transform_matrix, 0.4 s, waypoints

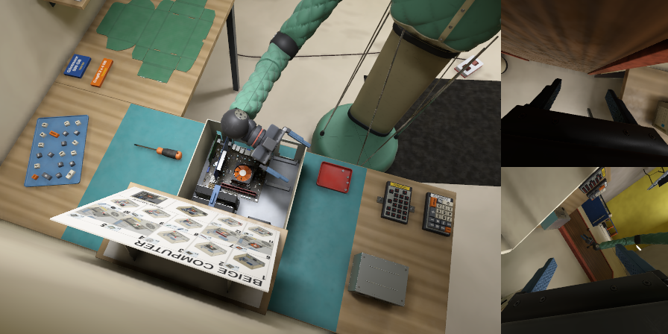R 757 -97 275, -14 96 -25, -95 -6 31, 110. L 752 758 211, 35 13 -93, 34 -94 0, 83. Base. Camera 1111 16 1138, -28 -23 -93, -61 80 -1
right matrix: -0.280 -0.950 -0.137 0.757 -0.279 -0.056 0.959 -0.097 -0.918 0.307 -0.250 0.275; gripper: 0.110
left matrix: 0.874 0.342 0.346 0.752 0.316 -0.940 0.131 0.758 0.370 -0.005 -0.929 0.211; gripper: 0.083
base: 0.000 0.000 0.000

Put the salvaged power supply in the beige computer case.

right matrix: -0.276 -0.951 -0.136 0.753 -0.281 -0.055 0.958 -0.093 -0.919 0.303 -0.253 0.278
left matrix: 0.872 0.343 0.350 0.748 0.318 -0.939 0.129 0.762 0.373 -0.001 -0.928 0.212
